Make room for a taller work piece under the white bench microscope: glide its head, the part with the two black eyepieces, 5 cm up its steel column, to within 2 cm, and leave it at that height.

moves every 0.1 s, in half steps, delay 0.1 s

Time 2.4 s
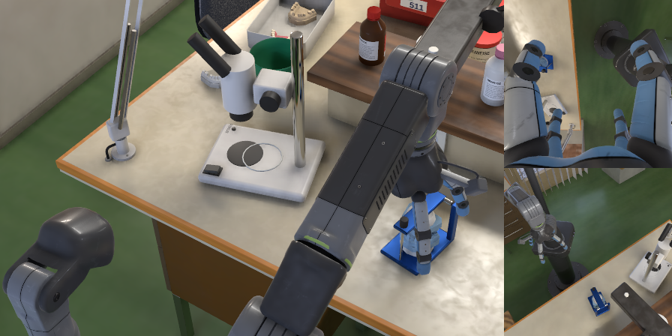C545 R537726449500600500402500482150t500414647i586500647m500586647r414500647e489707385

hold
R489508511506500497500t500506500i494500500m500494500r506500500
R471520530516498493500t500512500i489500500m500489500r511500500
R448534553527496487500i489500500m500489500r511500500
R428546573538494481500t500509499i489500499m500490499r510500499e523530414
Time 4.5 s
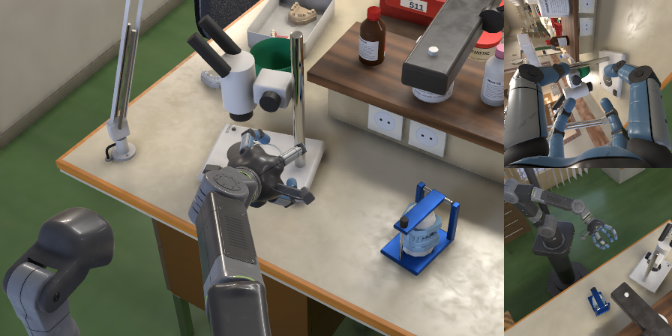C545 R492757513535546582420560500075t500453647i544500646m500544646r456500646e483709372

R474528555520494491500m500502500r498500500
R483518537514496494500
R490510524510498496500
R496508518
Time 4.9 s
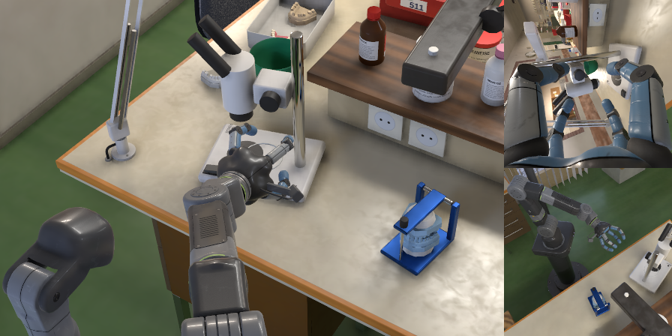C545 R488761522534536587423564504079t500452647i548500647m500548647r452500647e477706382

R494506517507498499500
R496506516506500497500
R496506516506500497500
R496504516506500497500
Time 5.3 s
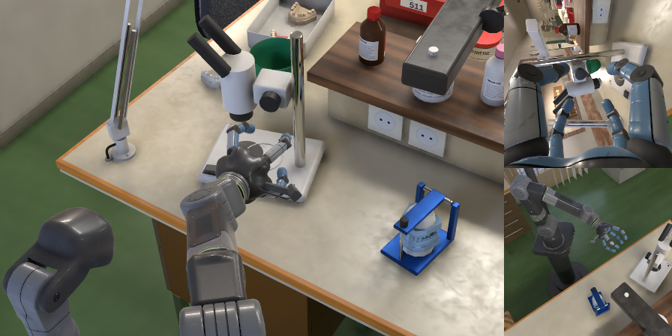C545 R487762524534532588424564506079t500452647i548500647m500548647r452500647e476705386

R496502516507498499500e510498521
R496502516507498499500e524498521
R494502514507498499500e538500524
R494506514506500497500e543500531
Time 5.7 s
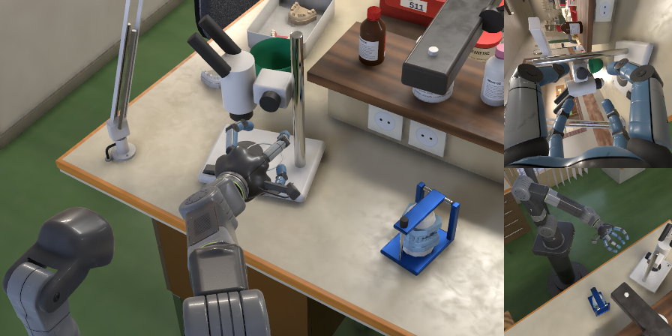C545 R486763527534529589424565508079t500452647i548500647m500548647r452500647e477705389

R494504514507500496500e548502531
R496500516507500496500e553504529
R497498514507498496500e558508532
R496504516e562510536
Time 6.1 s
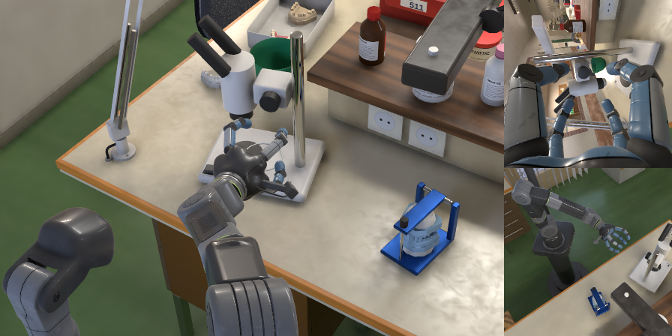C545 R486763529534525590426566510079t500452647i548500647m500548647r452500647e484705393

R494512517506498497500e564512543
R492514523506498497500e567516555
R492516528508498494500e566520565
R492514531510498496500e563522567
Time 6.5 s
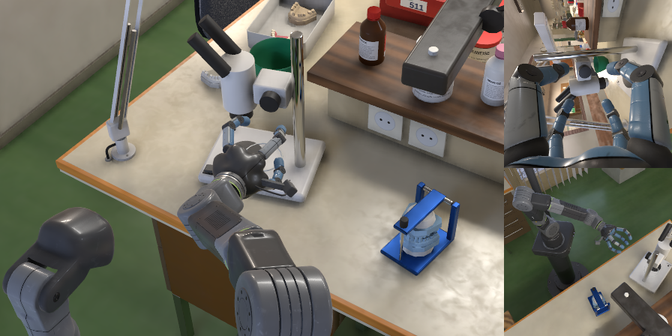C545 R485763532534522591426567511079t500452647i548500647m500548647r452500647e493707398

R492514534511498494500e557524570
R492512534511498494500e551526568
R492512534511498494500e544528566
R493512533511498494500e541528563
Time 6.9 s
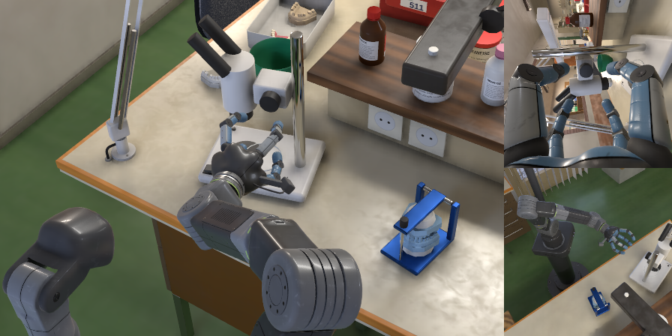C545 R484765537534516593428568515079t500452647i548500647m500548647r452500647e502710408

R493514533511498494500e537530562
R495514545516498493500e546544579
R493516561518498490500e557564599
R495516559518498490500e557568596
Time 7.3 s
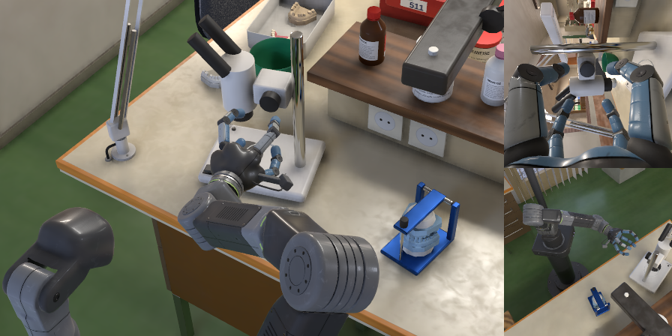C545 R483766542533508594430569518079t500452647i548500647m500548647r452500647e508714418

R496514544514498491500e549560573
R497510523e531540542
Re517522520
hold
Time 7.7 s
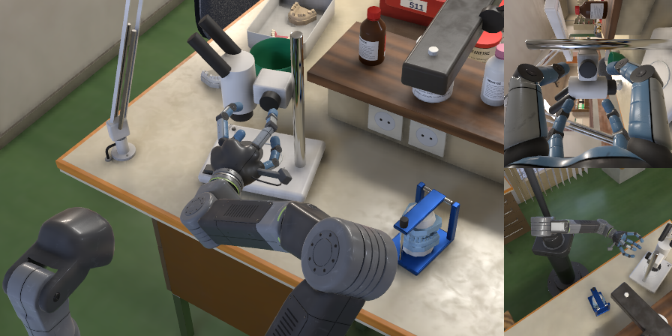C545 R482768549533500594433571523079t500452647i548500647m500548647r452500647e516723430

hold
hold
R509500523t500502500i498500500m500498500r502500500e517520514
R519498544501498501500t500505500i495500500m500495500r505500500e533540527
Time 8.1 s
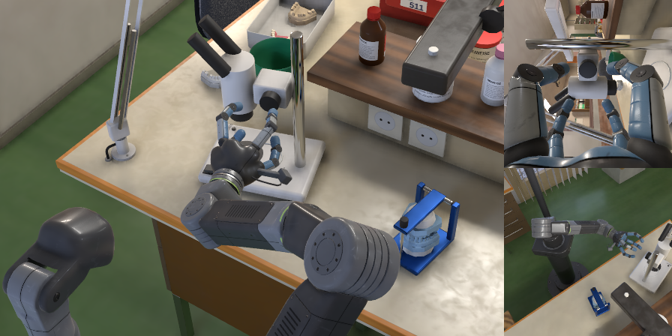C545 R482768549533500595433571523079t500452647i548500647m500548647r452500647e517724431

R526498565e546560539
R529500571t500505500i494500500m500495500r505500500e547568541
R526500565t500505500i494500500m500495500r505500500e540564539
R522500552500500500500t500505500i494500500m500495500r505500500e530554532
